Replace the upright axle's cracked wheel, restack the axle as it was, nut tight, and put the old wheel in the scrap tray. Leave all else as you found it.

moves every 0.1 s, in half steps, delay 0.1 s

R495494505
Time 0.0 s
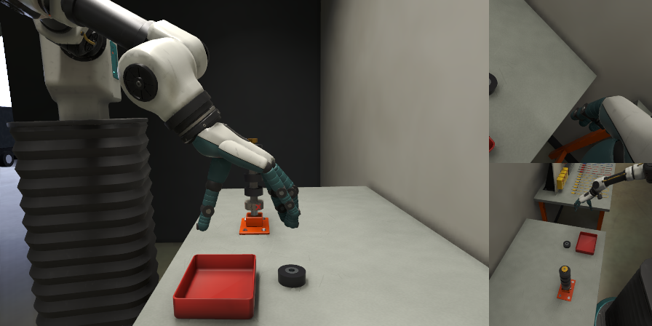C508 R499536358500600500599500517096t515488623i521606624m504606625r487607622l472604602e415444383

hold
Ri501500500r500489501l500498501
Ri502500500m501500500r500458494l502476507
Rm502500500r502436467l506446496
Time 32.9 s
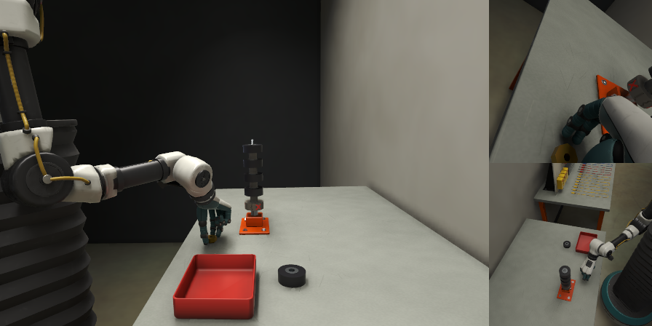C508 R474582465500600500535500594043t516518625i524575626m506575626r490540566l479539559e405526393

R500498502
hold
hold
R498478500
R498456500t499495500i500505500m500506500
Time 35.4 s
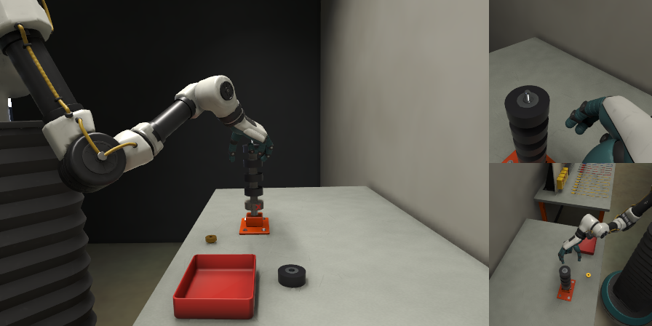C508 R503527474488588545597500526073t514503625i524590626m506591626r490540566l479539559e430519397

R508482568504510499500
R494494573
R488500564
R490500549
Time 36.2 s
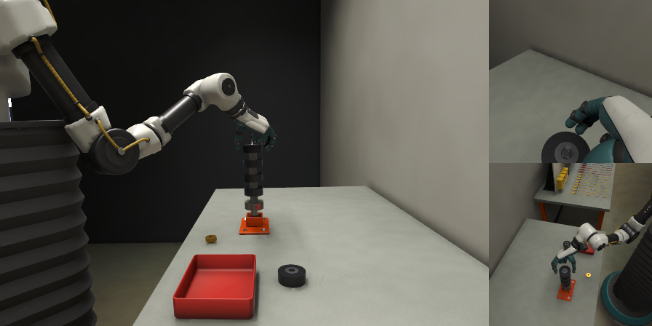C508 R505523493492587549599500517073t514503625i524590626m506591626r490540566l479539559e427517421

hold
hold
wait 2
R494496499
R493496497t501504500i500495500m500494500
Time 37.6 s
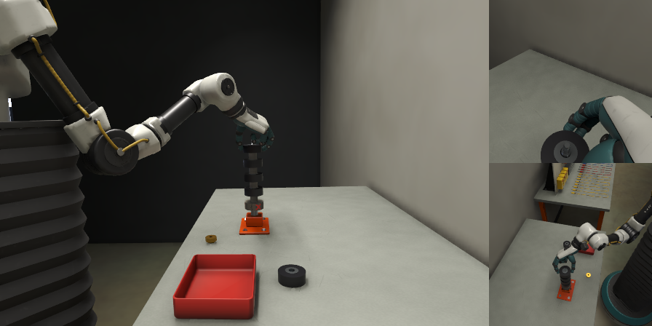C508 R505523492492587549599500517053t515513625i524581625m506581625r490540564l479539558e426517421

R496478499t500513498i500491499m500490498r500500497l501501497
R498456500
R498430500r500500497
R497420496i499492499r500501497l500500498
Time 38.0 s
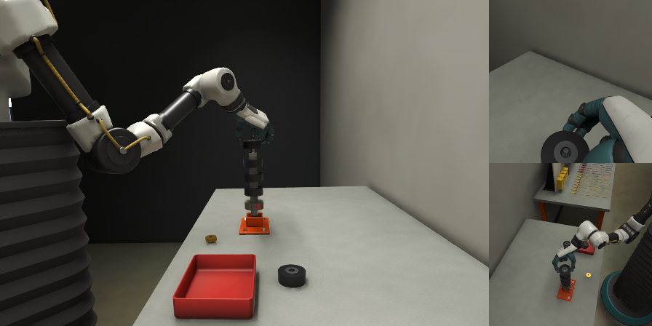C508 R505518492492587549599500517052t515513624i524579625m506580625r490540561l479540554e427516422

R498432482
R503456463t501515499m500492499r500501497l500500498
R509482433
R510502410
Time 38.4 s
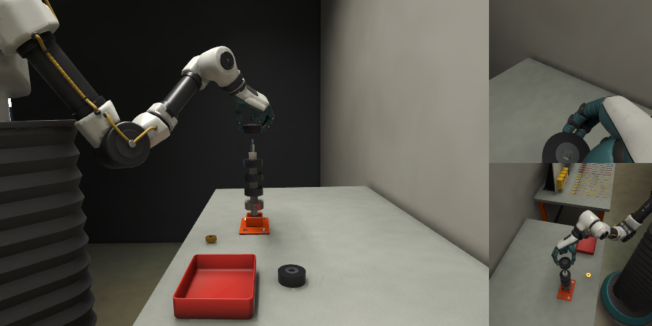C508 R506507488492587549599500517051t515512624i524578625m506579625r490541557l479540552e433514422

R508528411r500501499l500501499
R505552425
R503582453
R500602469
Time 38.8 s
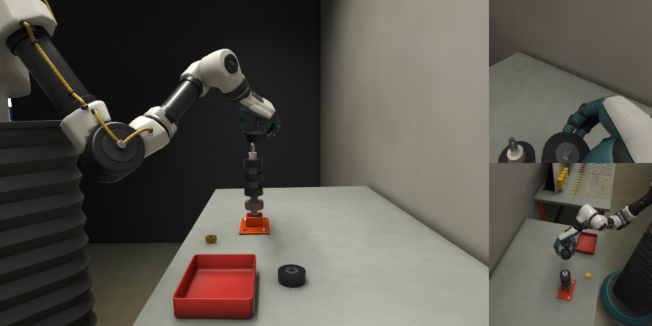C508 R508515471492587549599500517051t515512625i524578625m506579625r490542556l479541551e437515398

R498616480
R500618482
R500620482
R500616480
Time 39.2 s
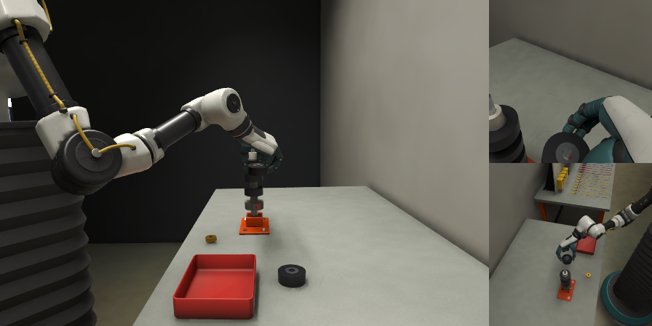C508 R509538467491587549598500517051t515512625i524578625m506579625r490542556l479541551e430518388

R500616482
R499618484
R498616488
R498612492500502500500
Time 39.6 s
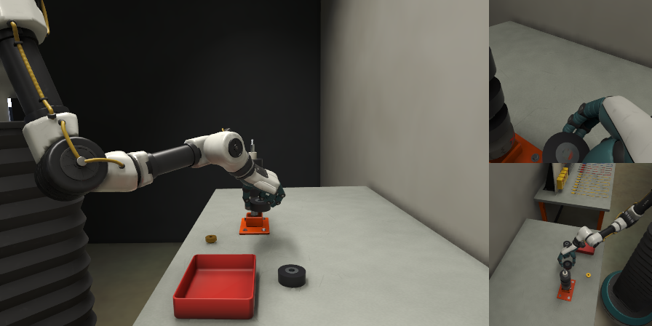C508 R509562464491587549598500517051t515512625i524578625m506579625r490542556l479541551e424521387

R498592498
R498568500
R498544502
R498528500t502511499i499495500m500494499l500501500
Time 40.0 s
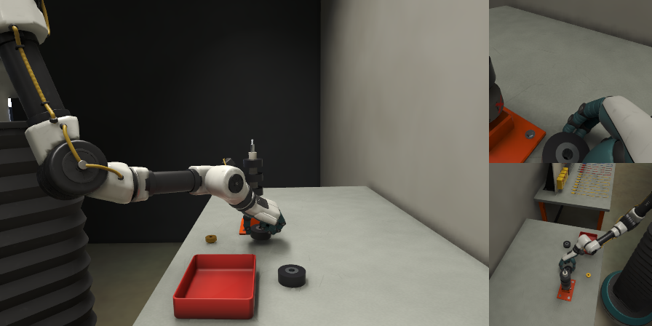C508 R509579463491586549599500517051t515512625i524578625m506579625r490542556l479541551e422522392

R498510500t501504500i500498500m500498500
Rt500499500i500501500m500501500l500499500
Rt499497500i500503500m500503500l500499500
Rt499495500i500505500m500505500
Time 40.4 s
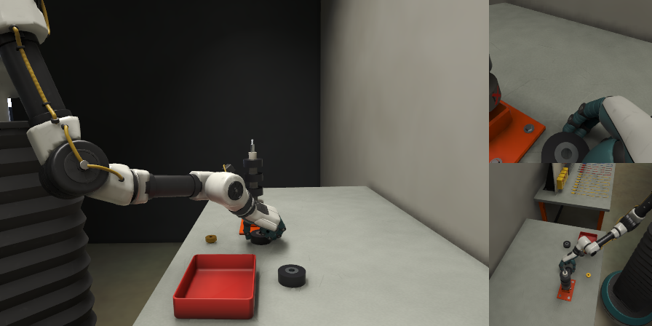C508 R509582463492586549599500517054t516511625i524579625m506580626r490542556l478541551e422522393

Rt499489500i500512500m500512500r500500503l500500503
Rt500493500i500510500m500509500r500499504l501499503
Ri500506500r500498507l501499506
hold
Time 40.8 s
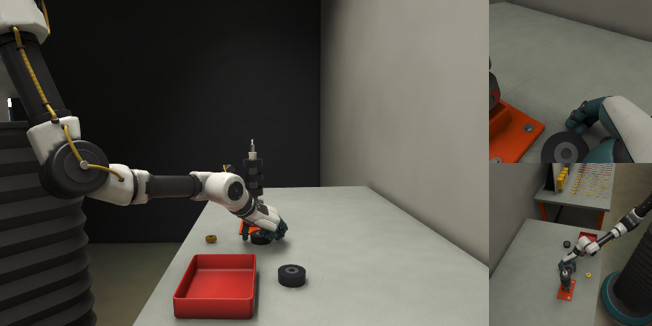C508 R509582463492587549599500517073t515502625i524591626m506590626r490542559l478540554e422522393

Rt500501500r499500504
Rr500500502l500500502
Rr500500502l500500502
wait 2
Rr500500501
hold
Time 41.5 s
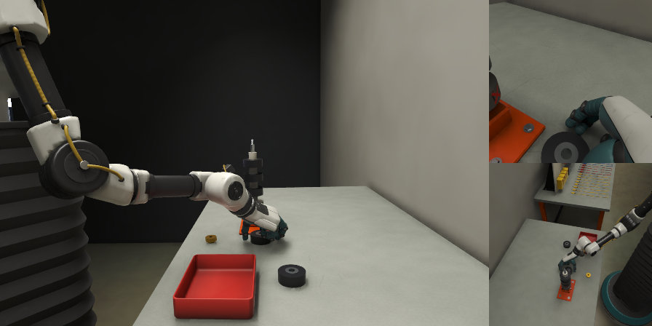C508 R509582463492587549599500517073t515503625i524591626m506591626r490540566l479539559e422522393

R500498502
hold
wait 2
R498480500
R498458500
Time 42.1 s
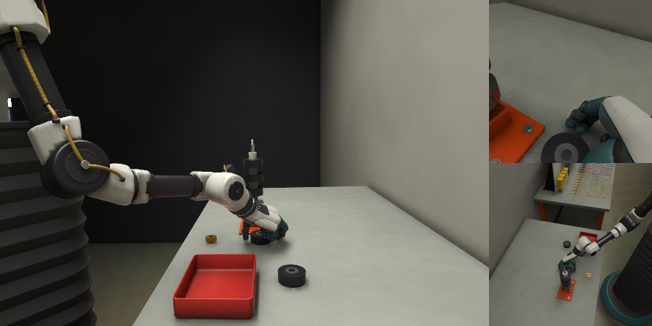C508 R509582463492587549599500517073t515503625i524591626m506591626r490540566l479539559e422522394

R498426502
R497406507
R497392515
R497386527
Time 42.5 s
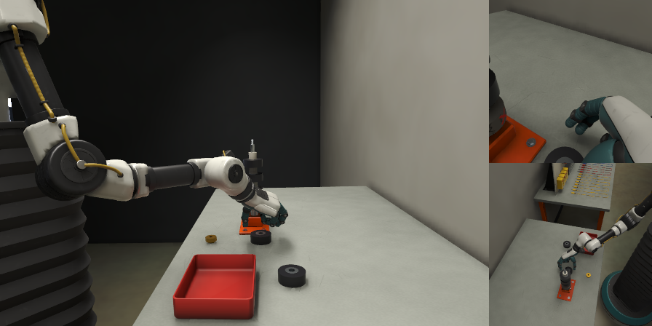C508 R509570463492587549599500516073t515503625i524591626m506591626r490540566l479539559e422522390

R497384533
R497384537
R494392542
R494404548
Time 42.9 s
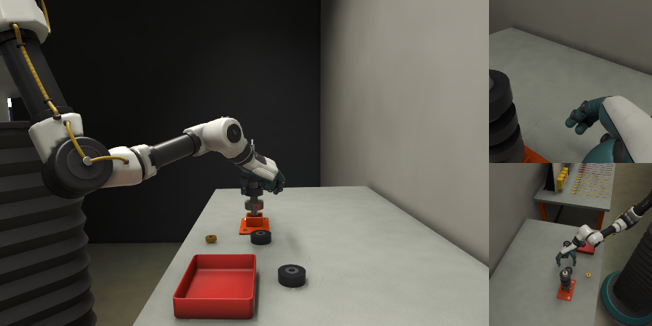C508 R509548469492587549599500516073t515503625i524591626m506591626r490540566l479539559e425521391

R491430557
R490456563
R488480570
R488494570
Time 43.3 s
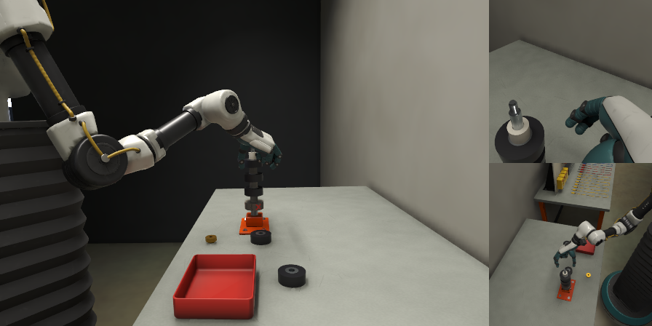C508 R507534479492587549599500516073t515503625i524591626m506591626r490540566l479539559e427520404

R488500560
R489500547
R493498526
hold
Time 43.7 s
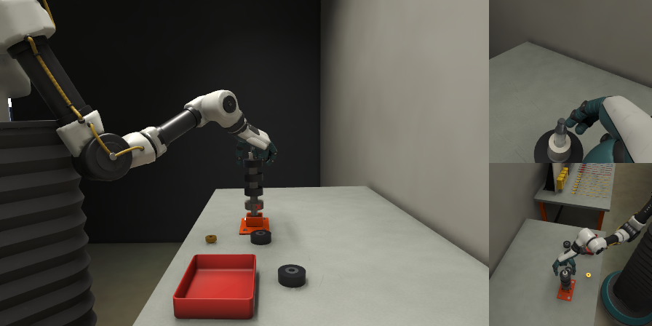C508 R505534491491587549599500517073t515503625i524591626m506591626r490540566l479539559e424519417

hold
hold
hold
R496496499
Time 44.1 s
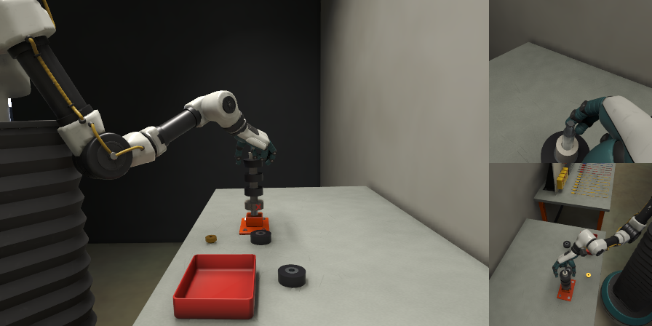C508 R505534492492587549599500517073t515503625i524591626m506591626r490540566l479539559e424519418

Rt500504500i500495500m500494500
Rt500510500i500489500m500488500
Rt500510500i500489500m500488500
Rt500510500i500495500m500495500
Rt500502500i500495500
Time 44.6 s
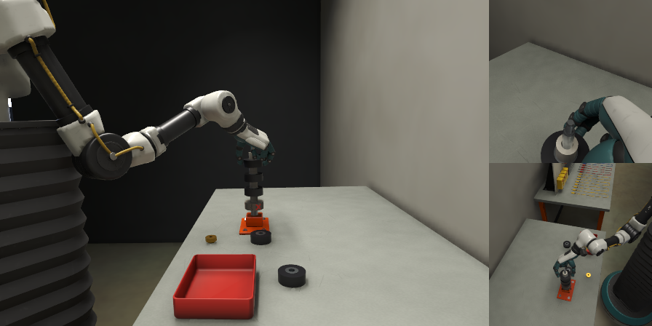C508 R505534492492587549599500517056t515511625i524582626m506581626r490540566l479539559e424519418

Ri499498500m500497499
Rt500506499i499495499m500494498r500500498l500500498
Rt501513498i499494499m500492498r500500497
R498494498i499493499l501500497
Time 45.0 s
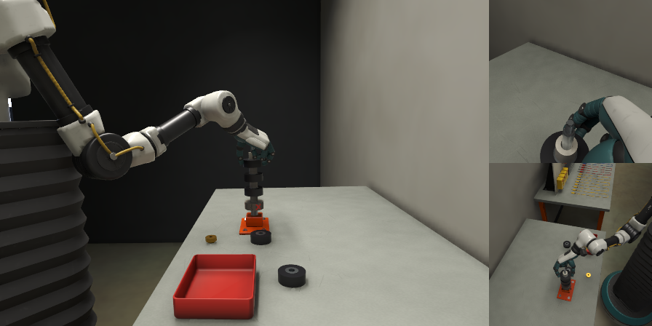C508 R505534492492587549599500517053t515512625i524580625m506580625r490540565l478539558e424519418

R496478499t500515498i499492499m500491499r500500497
R496458499r500500497l501501498
R498428500l501500498
R498408500r500500497l500500498
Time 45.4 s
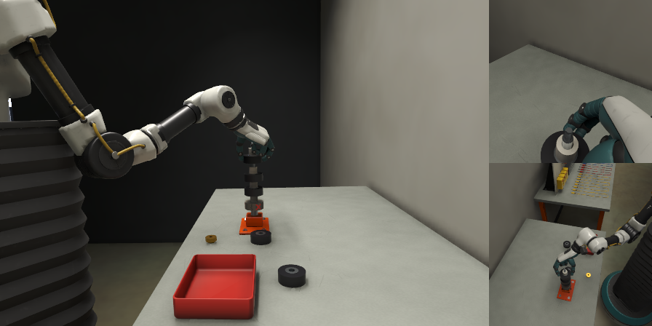C508 R505529492492587549599500517052t515513624i524579625m506580625r490540562l479540556e424519419

R496396501
R496402499r500500497l500500498
R491426487
R484450473
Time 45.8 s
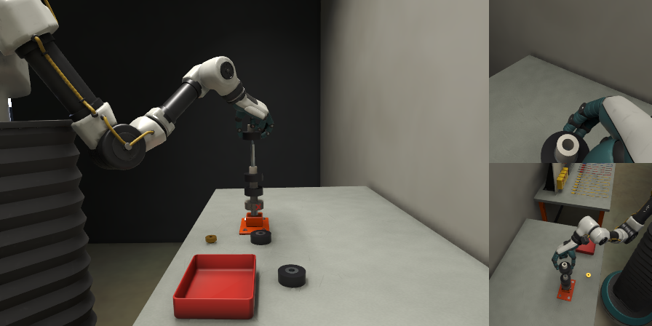C508 R505511492492587549599500516052t515513624i524579625m506579625r490540559l479540553e430515424

R469478447r499501498l500501498
R459496427
R452520416
R455540417r500502499l500501499
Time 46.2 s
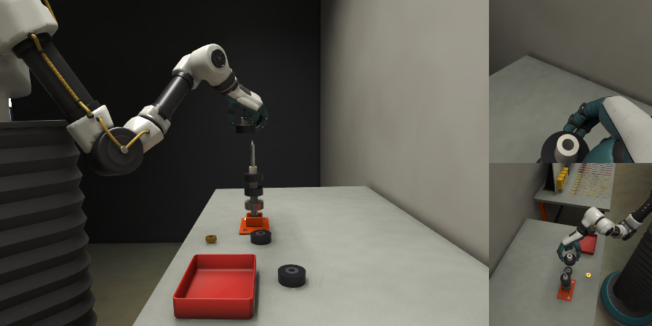C508 R500508481492587549599500516052t515513624i524579625m506579625r490541557l478541551e431517416

R461566430
R468586443
R472598451
R472600455
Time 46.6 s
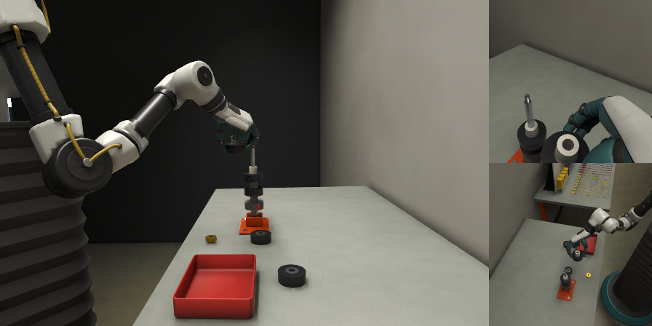C508 R493522467492587549599500517052t515513624i524579625m506579625r490542556l478542551e424521392

R474602454
R474600454
R474602454
R475602456
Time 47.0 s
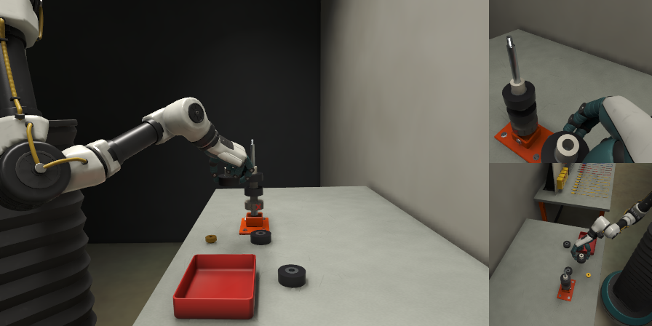C508 R488543458492587549599500517052t515513624i524579625m506579625r490542556l478542551e414521376

R477602460
R480604463
R485606477
R491602487
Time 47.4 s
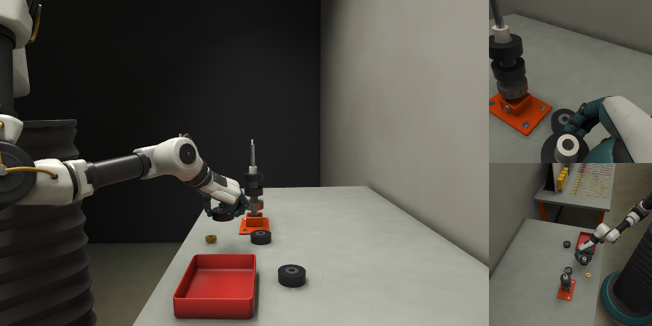C508 R484563450492587549599500517052t515513624i524579625m506579625r490542556l478542551e405520368

R495586497500500500500
R498562500
R500540502
R500524502t500511499i500494500m500493499
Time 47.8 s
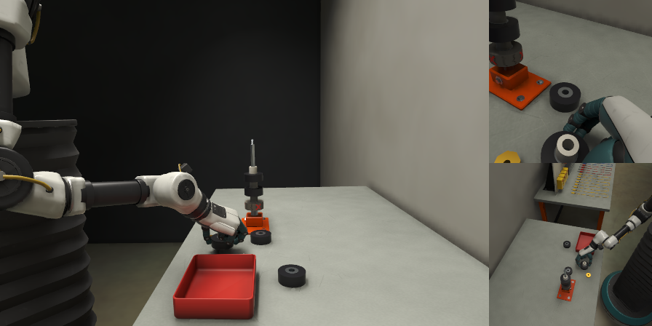C508 R483579449491586550599500517052t515513624i524579625m506579625r490542556l478542551e401522372

Rt500504500i500498500m500498500
R498502500t500499500i500501500m500501500
Rt500497500i500503500m500503500
Rt500495500i500505500m500505500
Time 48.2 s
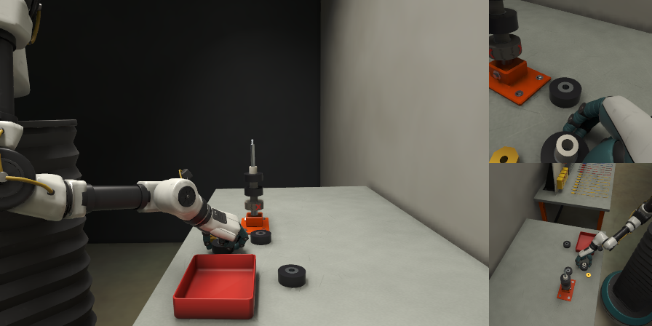C508 R483582449492586550599500517054t515511624i524580625m506580626r490542556l478542551e401522373

Rt500490500i500512500m500512500r500500503l500499503
Rt500493500i500509500m500509500r500499504
Rr500498507l501498506
Rr500499504l500499503
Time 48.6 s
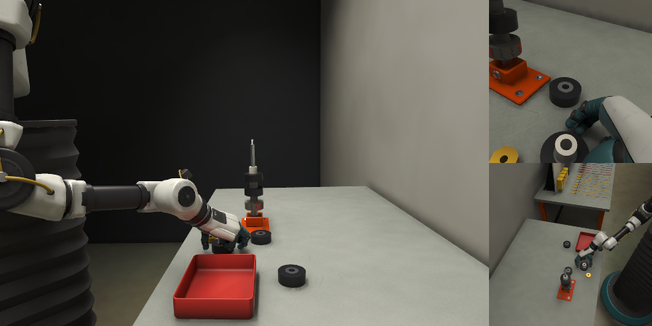C508 R483582449491586550599500517073t515503624i524591625m506591626r490542559l478541553e401522373

Rr500500504
Rr500500502l500500502
Rr500500502
Rr500500502
Rr500500502l501500502
hold
Rr500499501
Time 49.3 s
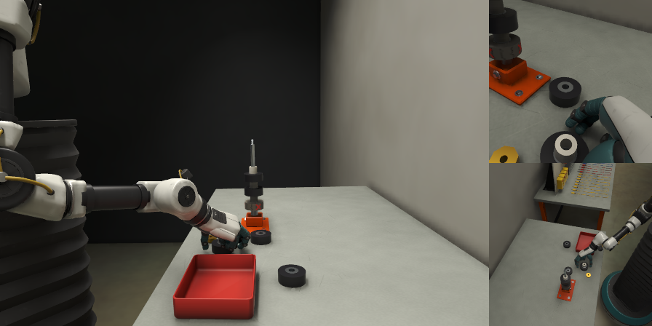C508 R483582449491586550599500517074t515502624i524591625m506591626r490541566l479539559e401522373

R501500504
hold
hold
hold
R498480502
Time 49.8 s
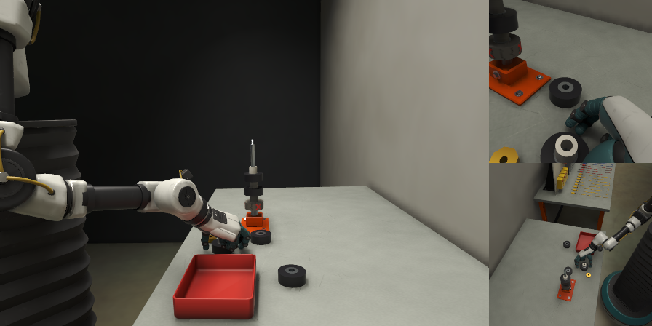C508 R484582449492586550599500517074t515502624i524591625m506591626r490540566l479539559e401523373

R498460502m500500499
R500434502
R505420505
R519418521
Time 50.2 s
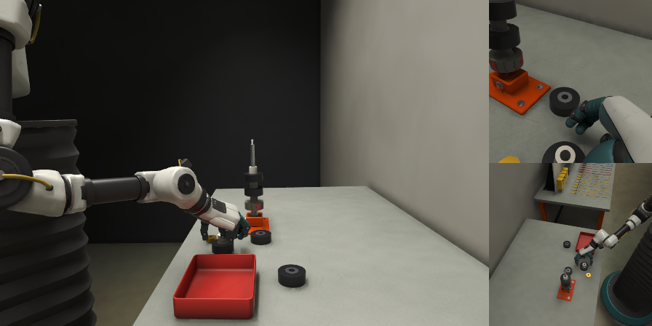C508 R484574449492586550599500517074t515502624i524591625m506591625r490540566l479539559e401522371

R534426538m500500501
R552432555
R564434564
R569434570
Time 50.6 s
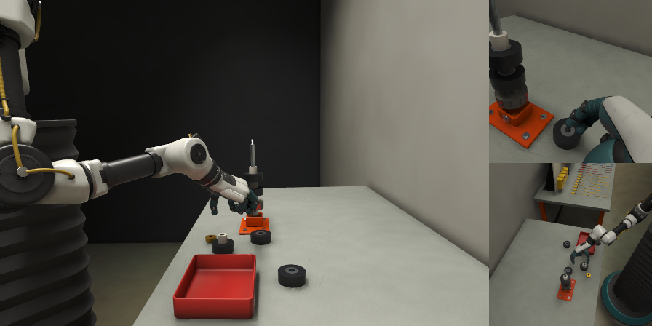C508 R491559457492586550599500517074t515502624i524591625m506591626r490540566l479539559e408522374

R567436570
R560440574
R548448576
R531462573
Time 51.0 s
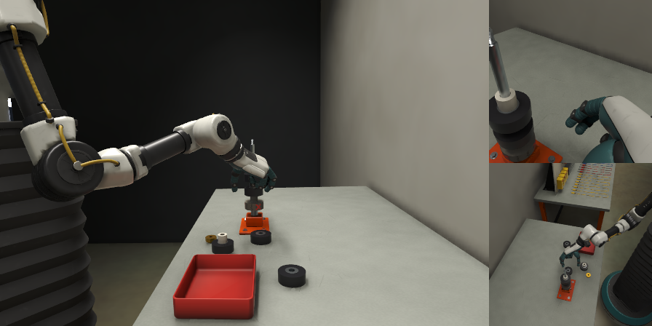C508 R504548471491586550599500517074t515502624i524591625m506591626r490540566l479539559e421522390

R515478573
R500490571
R492496569
R487500558
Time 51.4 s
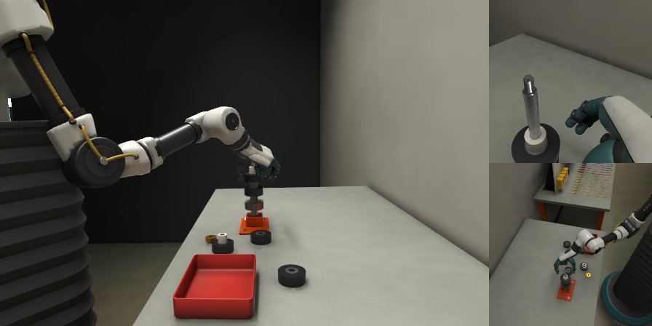C508 R507544485491586549599500517074t515502624i524591625m506591626r490540566l479539559e424521407

R489500545
R493498526
hold
hold
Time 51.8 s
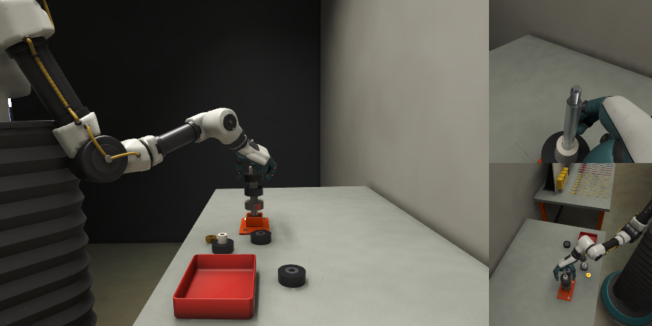C508 R505545493491587549599500517074t515502624i524591625m506591626r490540566l479539559e422520417

hold
hold
hold
R495496497
hold
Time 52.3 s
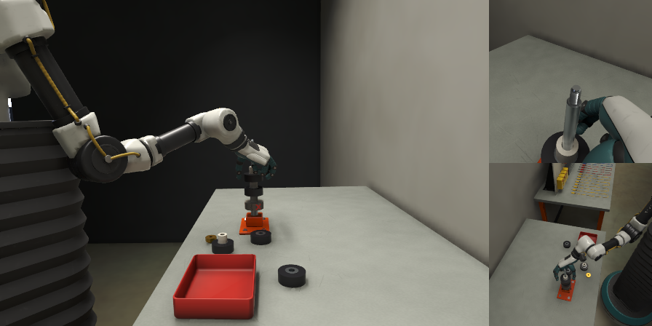C508 R505545493491586549599500517074t515502624i524591625m506591626r490540566l479539559e422520417

hold
hold
Rt500506500i500494500m500494500
Rt500513500i500488500m500488500
Ri500488500m500488500
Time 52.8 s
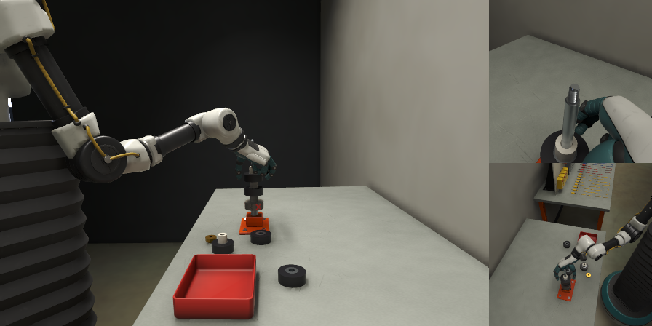C508 R505545492491586549599500517068t515505624i524588625m506588626r490540566l479539559e422520416

Rt500502500i500499500m500499499
Rt501505500i499498500m500498499r500500499
Rt501511499i499496499m500496498r500500497l500500497
R498494500t501515499i499492500m500493499
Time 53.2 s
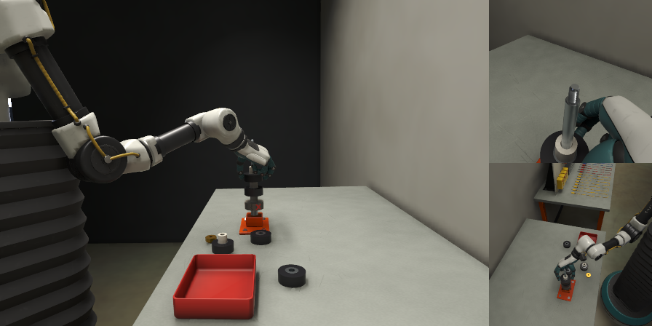C508 R505545492491586549599500517054t515512624i524582625m506582625r490540566l479539559e422520416

R498478500r500500497
R498454500t501514498i500491499m500492499r500500497l501501498
R498422500r500500497l501501498
R498400500r500500497l501501498
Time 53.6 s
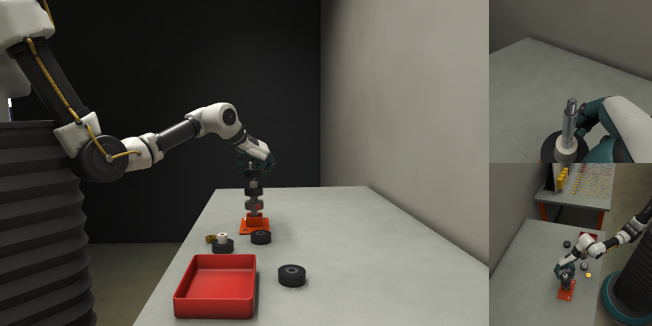C508 R505540492491586549599500517052t515514624i524580625m506580625r490540562l479540556e422520417

R498382500t501515498r500500497l500500498
R496380501
R498388500i499493500r500501497l500500498
R501406496
